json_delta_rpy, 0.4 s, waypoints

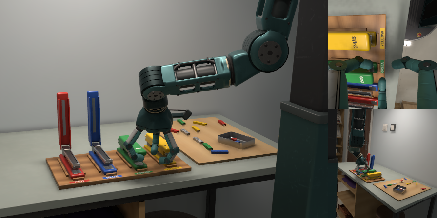R 270 248 47, 10 0 -99, -87 49 -9, 46, tips 0 -32 137, 27 16 137, -27 16 137. Base. Camera -759 659 473, 89 -38 -25, -39 -92 3

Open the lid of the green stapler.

{"arm": {"position": {"x": 21.9, "y": 0.3, "z": -10.8}, "grip": 0.32, "thumb": {"thumb_x": 0.0, "thumb_y": 0.7, "thumb_z": 0.3}, "index": {"index_x": 0.1, "index_y": 0.1, "index_z": 0.0}, "middle": {"middle_x": -0.1, "middle_y": 0.1, "middle_z": 0.0}}}
